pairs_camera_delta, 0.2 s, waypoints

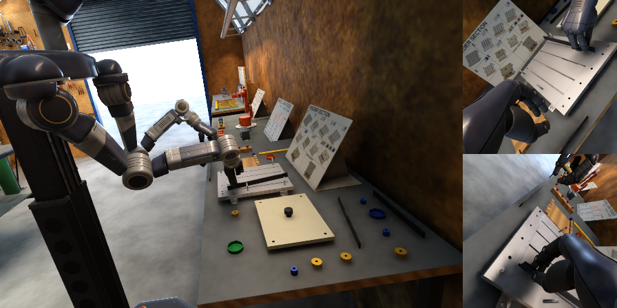R 11 122 1061, 24 88 40, -11 -38 92, 0, tips 16 40 124, 24 54 125, 7 54 125, -10 43 56, -22 42 51. L -102 -21 1251, 14 93 33, -94 2 33, 13, tips 15 -33 124, 24 -60 125, 6 -61 125, -10 -40 66, -21 -39 60. Base. Camera 519, -14 -93 -33

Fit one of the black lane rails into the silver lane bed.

R: position x=+1 y=+3 z=+1 rotation rx=+0.0 ry=+0.0 rz=+0.0 thumb thumb_x=+1 thumb_y=+14 thumb_z=-5 index index_x=-1 index_y=-7 index_z=-2 middle middle_x=-1 middle_y=-9 middle_z=-5 ring ring_x=+0 ring_y=-1 ring_z=+0 little little_x=+1 little_y=-1 little_z=+0 | L: position x=+0 y=+0 z=+0 grip=-1 thumb thumb_x=+0 thumb_y=+0 thumb_z=-1 index index_x=+0 index_y=+0 index_z=+0 middle middle_x=+0 middle_y=+0 middle_z=+0 ring ring_x=+0 ring_y=+0 ring_z=+1 little little_x=+1 little_y=+0 little_z=-1 | base forward=+0 left=+0 turn_left=+0.0
